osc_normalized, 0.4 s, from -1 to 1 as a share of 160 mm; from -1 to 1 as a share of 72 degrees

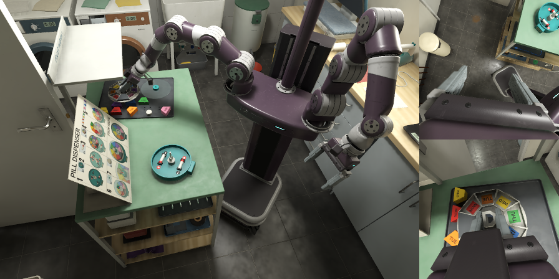R 246 -774 87, 49 -52 -70, -73 -69 0, 28. L 350 258 308, 33 -28 -90, -64 -77 1, 94. Base. Camera 912 165 1009, -54 -30 -79, -54 84 4

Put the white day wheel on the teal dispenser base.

[0.233, 0.551, 0.096, 0.002, 0.004, 0.106, 1.00, 0.000, 0.000, 0.000, 0.000, 0.000, 0.000, -1.00, 0.000, 0.000, 0.000]
